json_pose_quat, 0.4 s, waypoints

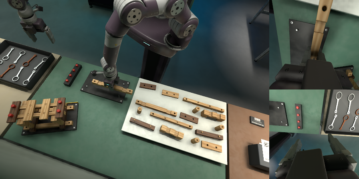R 510 -397 224, 0 0 -100, 64 -77 0, 94. L 400 32 56, 0 1 -100, 90 43 1, 24. Base. Camera 650 388 819, -38 -28 -88, -67 74 5
{"right": {"position": [0.510, -0.397, 0.224], "rotation": [0.001, 0.941, 0.340, -0.001], "gripper": 0.094}, "left": {"position": [0.400, 0.032, 0.056], "rotation": [0.000, 0.532, 0.847, 0.004], "gripper": 0.024}, "base": [0.000, 0.000, 0.000]}

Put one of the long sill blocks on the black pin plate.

{"left": {"position": [0.449, -0.048, 0.040], "rotation": [0.006, 0.536, 0.844, -0.003], "gripper": 0.014}, "base": [0.000, 0.000, -0.001]}
